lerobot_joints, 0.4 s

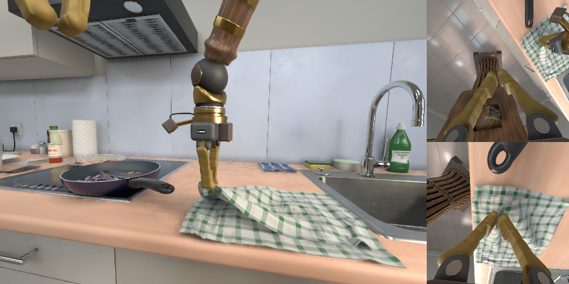R joints 151 7 -3 114 -9 -35 -30, 421 -286 985, 0 -1 -100, 50 -86 1, 2. L joints 120 6 102 90 -66 -97 102, 363 -63 1193, 9 -10 -99, 21 -97 12, 3. Torso joints 390. Camera 158 -61 1098, 74 -66 -9, -67 -75 1
{"right_j1.pos": 151.1, "right_j2.pos": 7.1, "right_j3.pos": -3.3, "right_j4.pos": 114.5, "right_j5.pos": -8.6, "right_j6.pos": -35.5, "right_j7.pos": -29.6, "right_grip.pos": 2, "left_j1.pos": 119.7, "left_j2.pos": 6.4, "left_j3.pos": 101.7, "left_j4.pos": 90.2, "left_j5.pos": -65.7, "left_j6.pos": -97.2, "left_j7.pos": 102.0, "left_grip.pos": 3, "t1.pos": 389.6}

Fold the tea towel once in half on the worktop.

{"right_j1.pos": 147.1, "right_j2.pos": 4.2, "right_j3.pos": 0.1, "right_j4.pos": 115.0, "right_j5.pos": -7.7, "right_j6.pos": -31.4, "right_j7.pos": -27.9, "right_grip.pos": 0, "left_j1.pos": 119.6, "left_j2.pos": 6.4, "left_j3.pos": 101.7, "left_j4.pos": 90.3, "left_j5.pos": -65.6, "left_j6.pos": -97.1, "left_j7.pos": 102.0, "left_grip.pos": 7, "t1.pos": 389.6}
